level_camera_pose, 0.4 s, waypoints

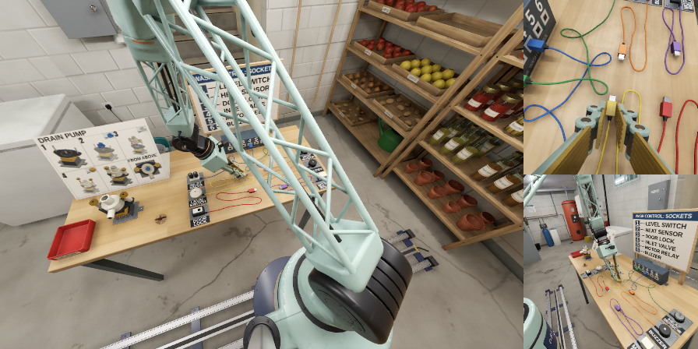R -113 713 530, 46 87 17, 35 0 -94, 17. Camera 745, 0 81 59, 100 0 0
R472678382546587517535500406017

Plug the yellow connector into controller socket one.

R472672383544587520541500409000
